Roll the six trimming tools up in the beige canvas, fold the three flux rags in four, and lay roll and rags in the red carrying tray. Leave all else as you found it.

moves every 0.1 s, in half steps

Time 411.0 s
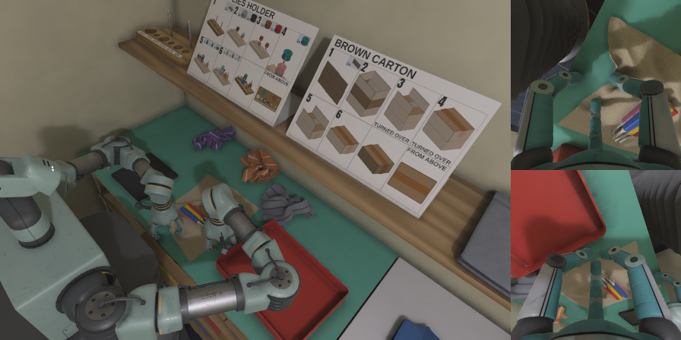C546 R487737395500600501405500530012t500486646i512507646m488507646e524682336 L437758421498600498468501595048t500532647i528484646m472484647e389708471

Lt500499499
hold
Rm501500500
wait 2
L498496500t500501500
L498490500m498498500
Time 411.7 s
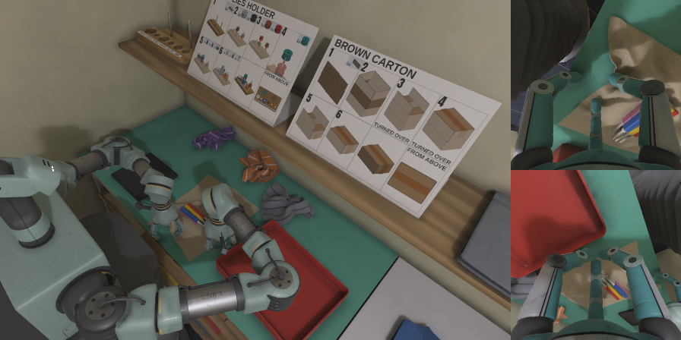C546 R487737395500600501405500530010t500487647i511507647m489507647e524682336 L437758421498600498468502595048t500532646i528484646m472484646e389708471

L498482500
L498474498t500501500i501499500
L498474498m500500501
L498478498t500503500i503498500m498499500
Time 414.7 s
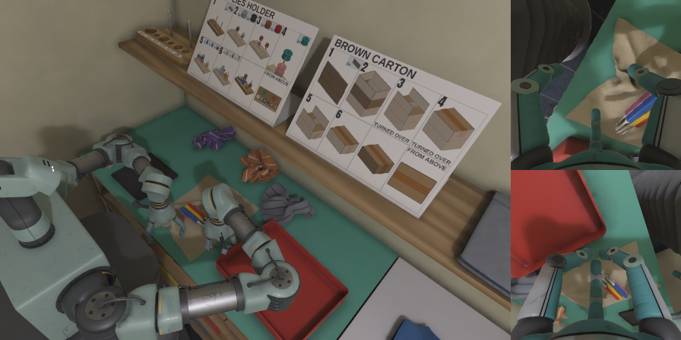C546 R487737395500600501405500530010t500487647i511507647m489507647e524682336 L436753418498600498468502595104t500561646i552470647m448470647e392706471

Lt500505500i505497500m495497500
L497498493t500502500i502499500m498499500
Lt500505500i505497500m495497500
L497500495t500502500i502499500m498499500
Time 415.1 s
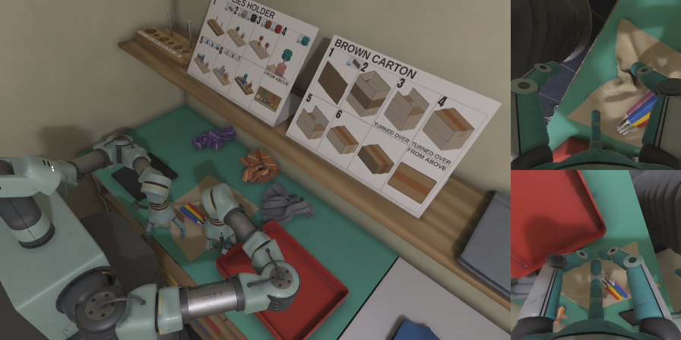C546 R487737395500600501405500530010t500487647i511507647m489507647e524682336 L436753417498600498468502595114t500565646i556467647m444468647e392706470

L497500495t500506500i505497500m495497500
L497502493t500502500i502499500m498499500
L497502493t500506500i505497500m494497500
L497502493t500502500i502499500m497499500
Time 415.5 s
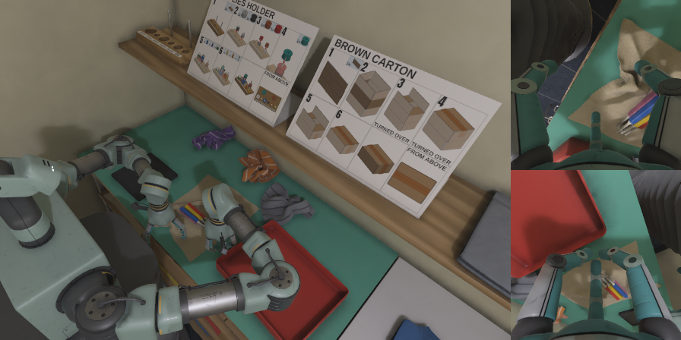C546 R487737395500600501405500530010t500487647i511507647m489507647e524682336 L436754417498600498468502595124t500570646i560465647m439465647e392706470

L497504493t500506500i506497500m495497500
L497504493t500502500i503498499m498498499
L497506493t500506500i505497499m495497499
L497504495t500502500i502499500m498498500
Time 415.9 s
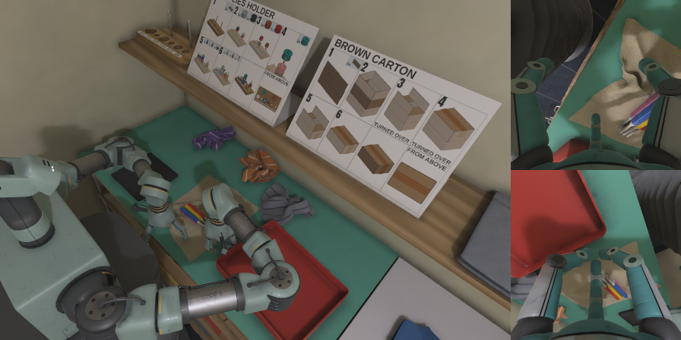C546 R487737395500600501405500530010t500487647i511507647m489507647e524682336 L436755416498600498468502595135t500576646i565462646m435462646e393707470

L497504495t500504500i504498500m496498500
hold
L496500497m498499500
hold
hold
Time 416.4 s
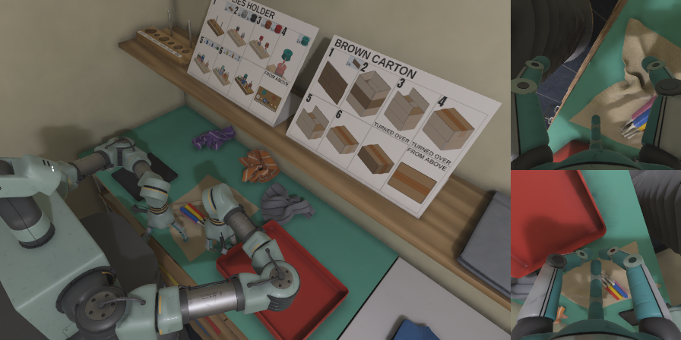C546 R487737395500600501405500530010t500487647i511507647m489507647e524682336 L436755415498600498468502595142t500579646i568461646m431460646e393708469

hold
L498502498t500499500i499500500m501501500
L497504495
L497508495
L495510495
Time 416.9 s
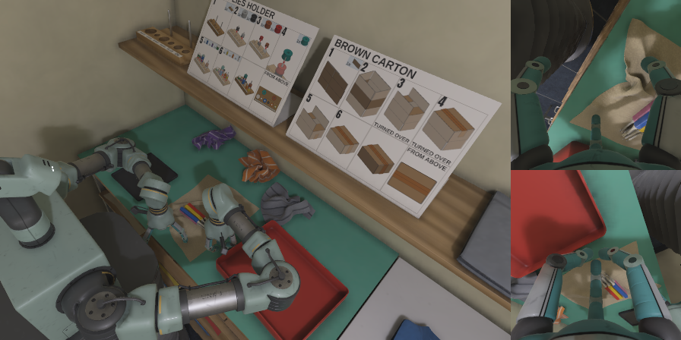C546 R487737395500600501405500530010t500487647i511507647m489507647e524682336 L435757415498600498468502595139t500578646i567461646m433461646e393709469

L496510497
L496510497e498500502
L498506500e499492504
L498504500e499490504
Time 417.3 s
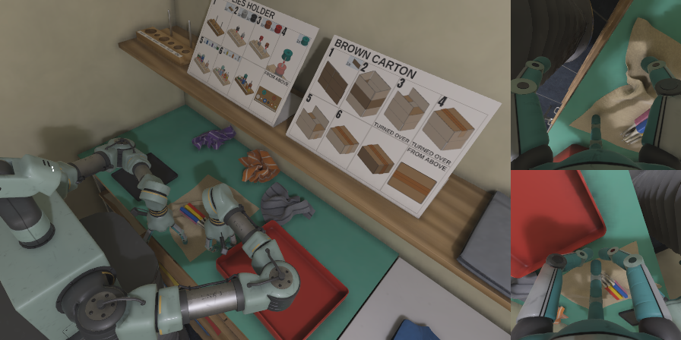C546 R487737395500600501405500530010t500487647i511507647m489507647e524682336 L435758415498600498468502595139t500578646i567461646m433461646e392709469

Le499490504
hold
hold
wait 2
Li499501501m502501501
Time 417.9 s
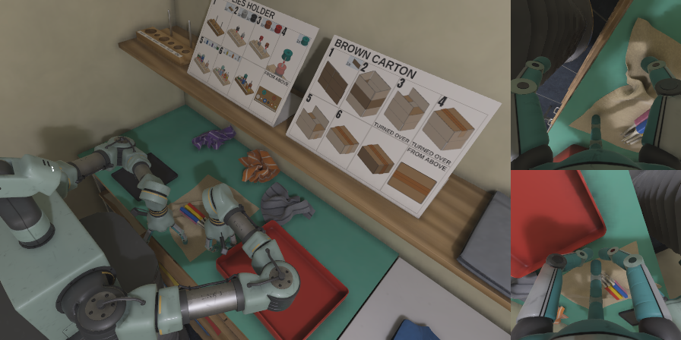C546 R487737395500600501405500530010t500487647i511507647m489507647e524682336 L435759415498600498468501595139t500578646i567461646m433461646e392708470

Lt500494502i492505503m508504503
L500498500t500489503i486509504m514508504
Lt500486503i482510503m518511504
hold
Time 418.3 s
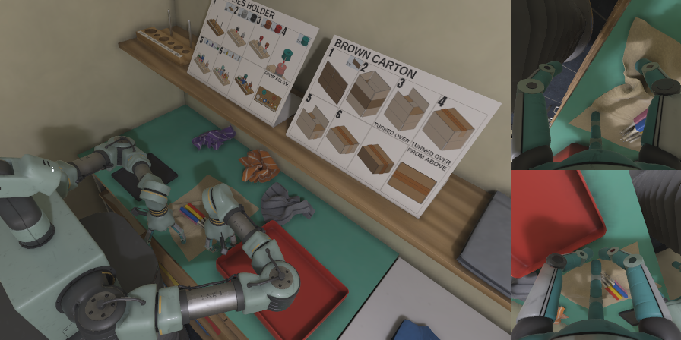C546 R487737395500600501405500530010t500487647i511507647m489507647e524682336 L436758415499600498468501595115t500569649i552470650m441466649e393707470

Lt500493501i495503500m510506501
Lt500494500i498502499m510506500
L496504499t500497499i502499498m506504499
Li503498499m504502500
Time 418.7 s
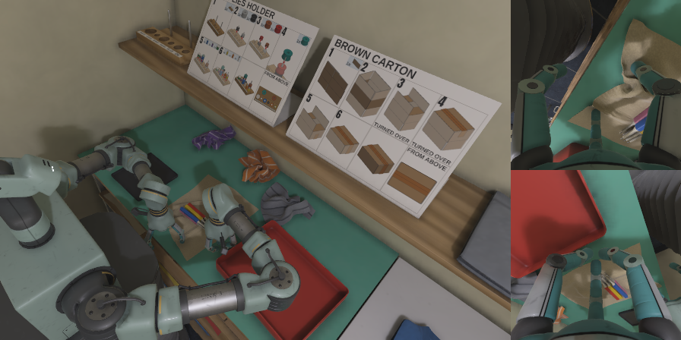C546 R487737395500600501405500530010t500487647i511507647m489507647e524682336 L436758415499600498468502595107t500565648i549472649m445468648e393707470

Lt500503499i507495499m499499500
L498502502t500506499i511494498m494497499
Lt500507499i511494498m493496499
Lt500506499i507496498m492496498
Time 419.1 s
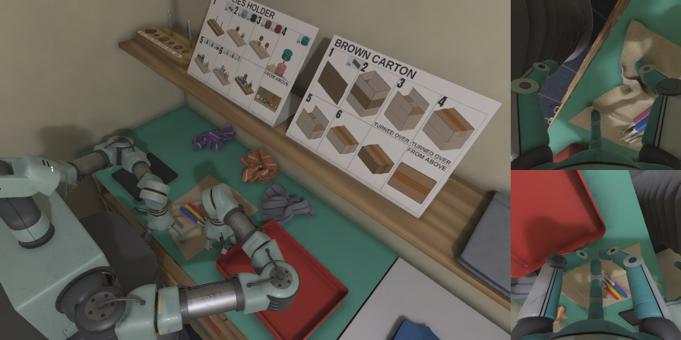C546 R487737395500600501405500530010t500487647i511507647m489507647e524682336 L435758415499600498468502595122t500571647i560465647m443466648e392707470

Lt500503499m491496498
Lm493497498
Lt500502499m498499499
Lm501500500
hold
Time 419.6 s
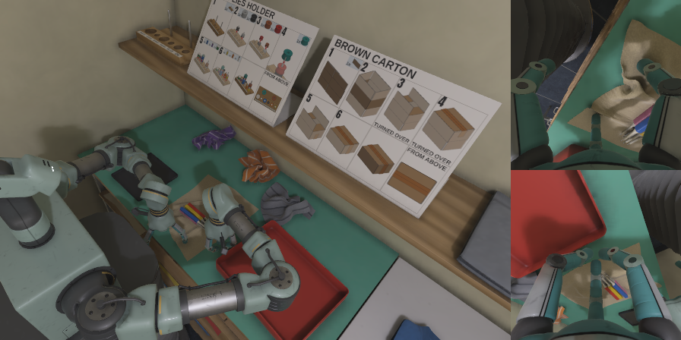C546 R487737395500600501405500530010t500487647i511507647m489507647e524682336 L436759415498600498468501595129t500573646i562464647m436463646e392707470

Lt500496501i497502501m504502501
Lt500491502i490506502m510506503
Lt500485502i483510502m518510503
Lt500484501i482510501m521512502
Lt500478500i477513499m528516500
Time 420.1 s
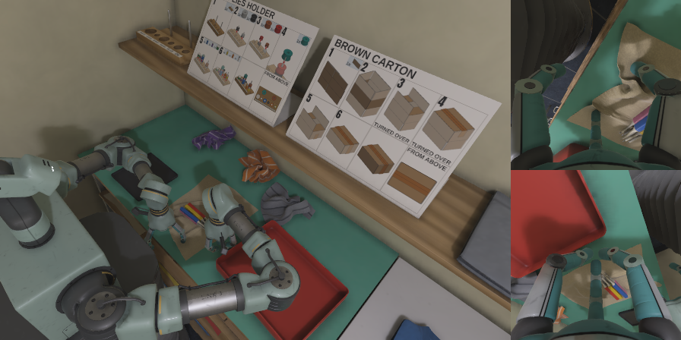C546 R487737395500600501405500530010t500487647i511507647m489507647e524682336 L436758415499600498468501595103t500561648i547473649m446469648e392707470

L496502499t500485499i486508498m521512499
Li494504498m514508498
L496502501t500494498i499501498
Lt500495499
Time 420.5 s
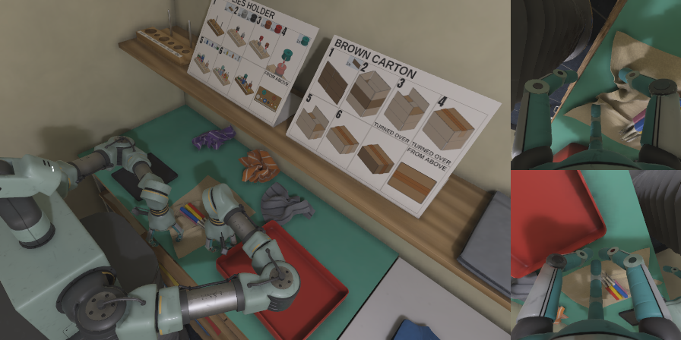C546 R487737395500600501405500530010t500487647i511507647m489507647e524682336 L436758415499600498468502595070t500546647i534481646m461478647e392707470

Lt500492499i497501499m507504498
Lt500495500i499501500m506503499
L498500500t500506501i508496501m496498500
Lt500517501i516491501m485491501
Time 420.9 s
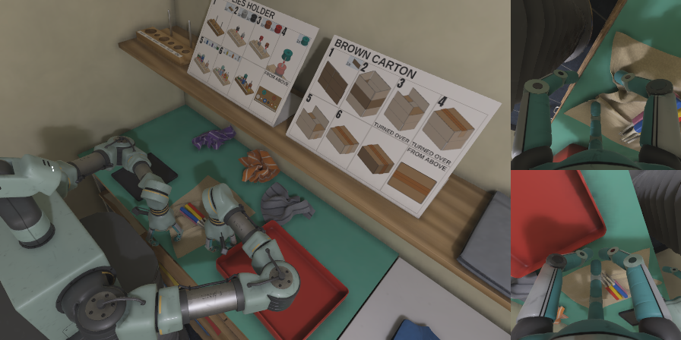C546 R487737395500600501405500530010t500487647i511507647m489507647e524682336 L436758415498600498468502595064t500540646i534481646m465480646e392707470

Lt500529500i521487501m475486500
Lt500528498m474485499
Lm476486498
Lt500501500m483490496
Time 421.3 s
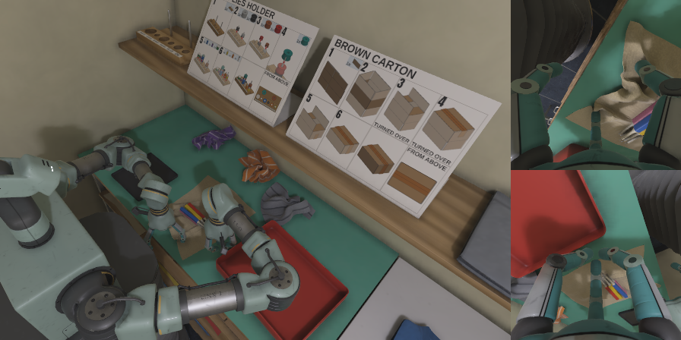C546 R487737395500600501405500530010t500487647i511507647m489507647e524682336 L436758416498600498468502595119t500571645i554468647m440465646e392707470

Lt500494501
Lt500493501m506504501
L498498500t500494501i499501500m509506503
L500498500m510506503
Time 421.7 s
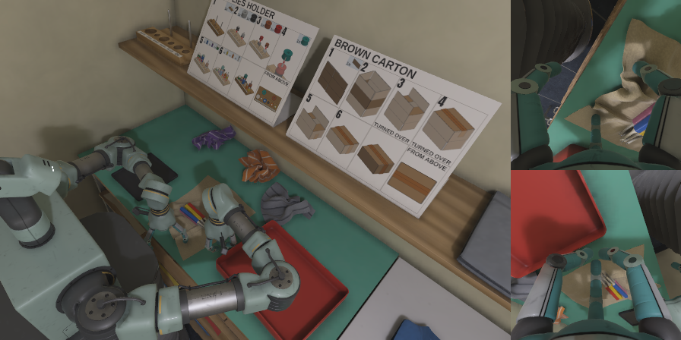C546 R487737395500600501405500530010t500487647i511507647m489507647e524682336 L436759416498600498468501595118t500566646i555468647m438464645e392707470

Lm507504501
Lt500498500
Lt500498500m505503500
Li495503500m506504501
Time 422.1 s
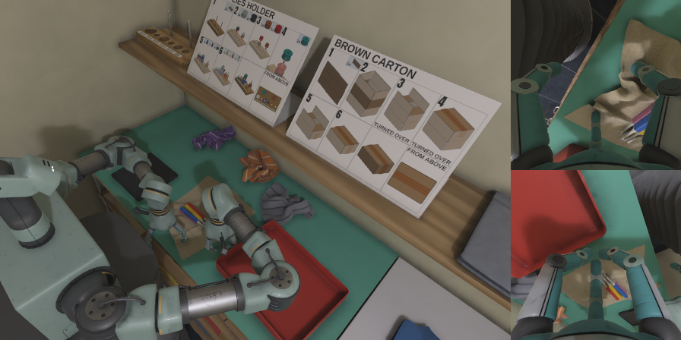C546 R487737395500600501405500530010t500487647i511507647m489507647e524682336 L436758416498600498468501595111t500564646i554469647m444468646e392707470

Lt500487501i482510500m519511501
Lt500478499i471517496m530517498
Lt500474498i471517494m533519495
Lt500482498i484510496m521512496
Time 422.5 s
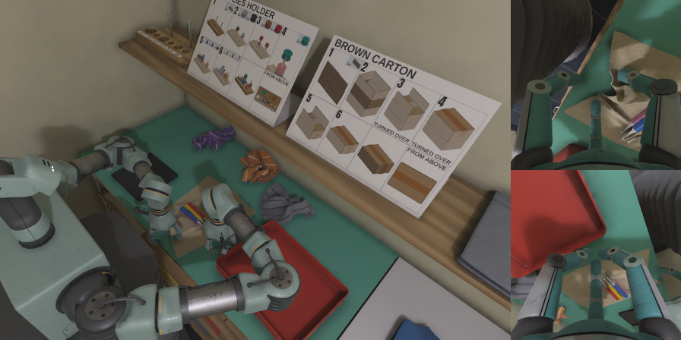C546 R487737395500600501405500530010t500487647i511507647m489507647e524682336 L436759416498600498468501595050t500541646i524486643m473485644e392707470

L498500500t500493499i496502499m506503499
L500498502t500507501i511493503m490494503
Lt500517501i524486504m478487503
Lt500520501i525486503m476486502
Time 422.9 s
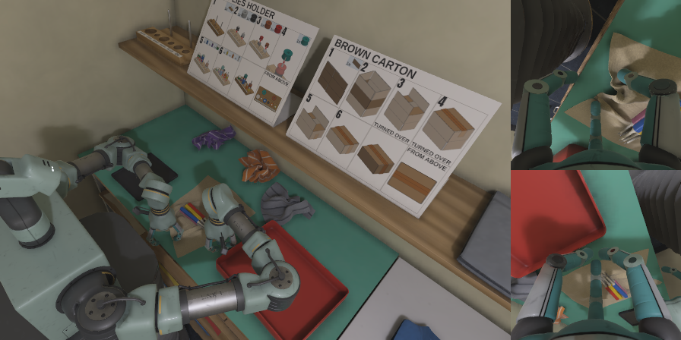C546 R487737395500600501405500530010t500487647i511507647m489507647e524682336 L436758416498600498468501595073t500548646i538478647m465479646e392707470

Lt500517501m478488501
L500500500t500508500m481490500
Lt500501500m484492499
Lm488494499
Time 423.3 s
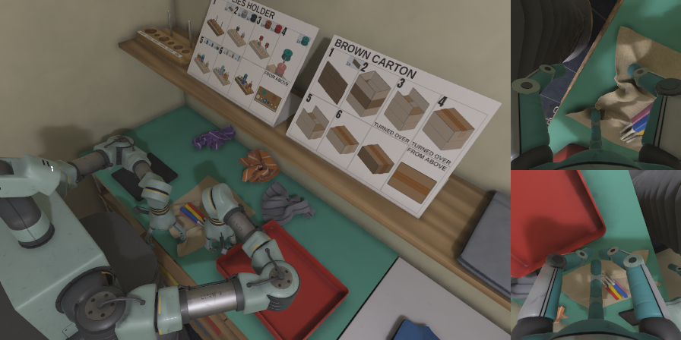C546 R487737395500600501405500530010t500487647i511507647m489507647e524682336 L436758416499600498468502595103t500559647i549472647m446469646e392707470

Lm492496499
Lm496498499
Lm499499500
Lt500495500i496502500m504502501
Lt500490500i490506500m513507502
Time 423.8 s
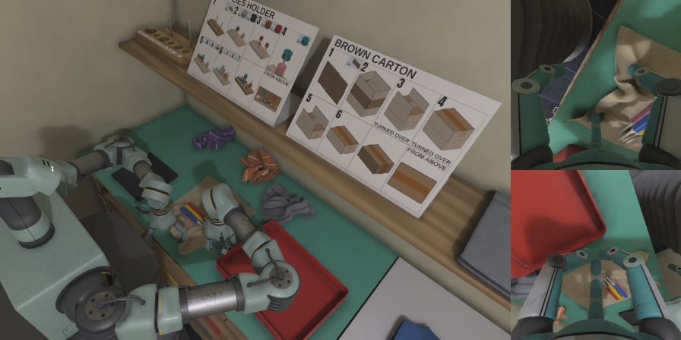C546 R487737395500600501405500530010t500487647i511507647m489507647e524682336 L436759416498600498468501595105t500559646i549472647m443467646e392707470

Lt500484499i482510498m521512501
Lt500483499i481511498m524514500
Lt500490499i490506498m516510499
Lt500514501i517490501m493496500
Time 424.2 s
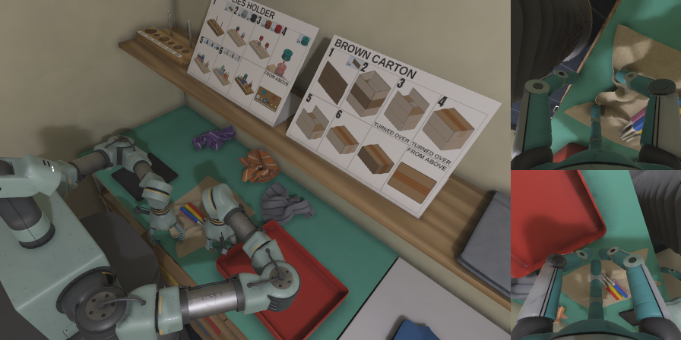C546 R487737395500600501405500530010t500487647i511507647m489507647e524682336 L437758416499600498468502595064t500541646i530483645m461477647e392707470

Lm487492500
Lm485491500
Lt500507500m486492499
Lt500502500i502499500
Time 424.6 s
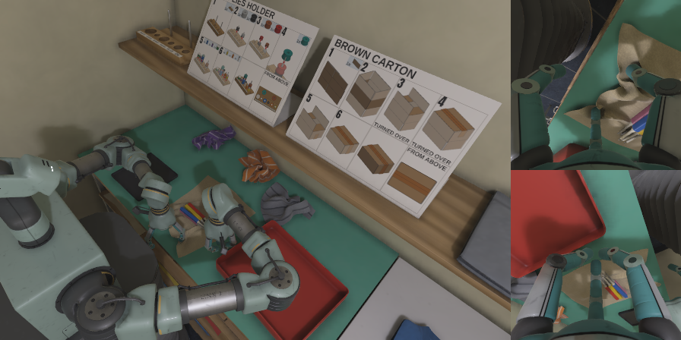C546 R487737395500600501405500530010t500487647i511507647m489507647e524682336 L436758416499600498468502595099t500558647i550471647m451471647e392707470

Lm491495499
hold
Lm497499500
Lm500501500
Lm501501500
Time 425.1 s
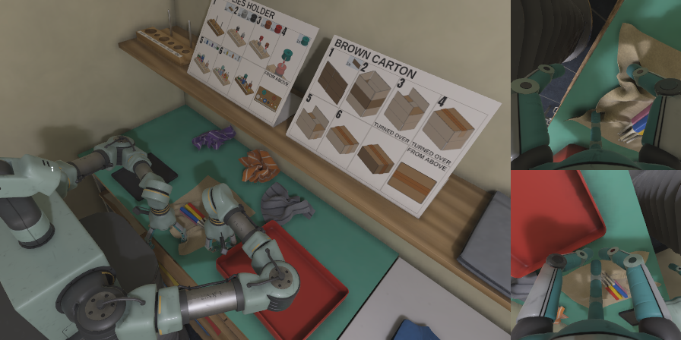C546 R487737395500600501405500530010t500487647i511507647m489507647e524682336 L436758416498600498468501595105t500558647i550471647m444467646e392707470

Lm503502500
Lm504502501
L500498500m504503501
Lm505503501
L500498502m506504501
L502498502t500500499
L501498504m505504500
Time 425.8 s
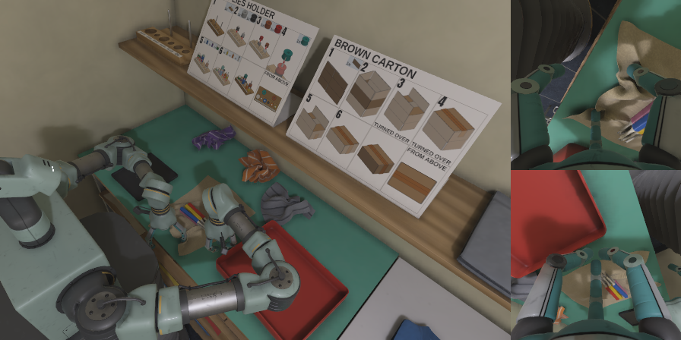C546 R487737395500600501405500530010t500487647i511507647m489507647e524682336 L437758416498600498468502595102t500558647i550471647m448469647e392707470

L501498504m505504500
L501498504t500500501
L501498504
L503498505
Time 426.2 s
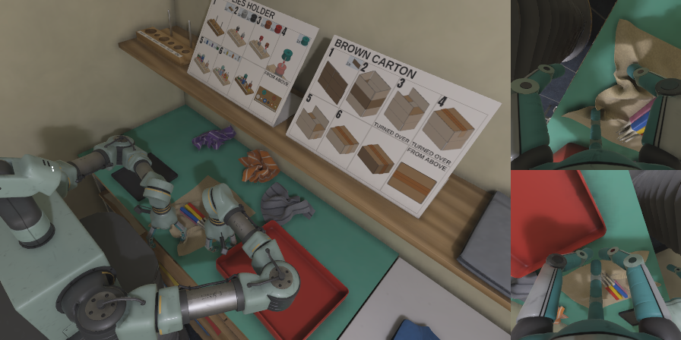C546 R487737395500600501405500530010t500487647i511507647m489507647e524682336 L437758417498600498468502595099t500558647i550471647m452472646e392707470

hold
L503498505m500501500
L503498505m499501500
L503498505m498501500
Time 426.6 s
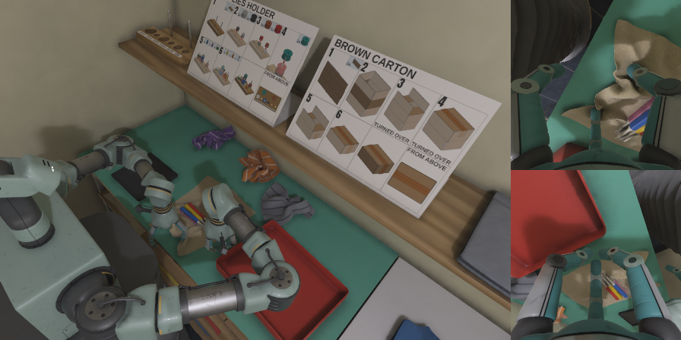C546 R487737395500600501405500530010t500487647i511507647m489507647e524682336 L438758418498600498468502595098t500558647i550471647m453472646e392706470

L503498505m497500500
hold
L502498502
L502498502m497499501
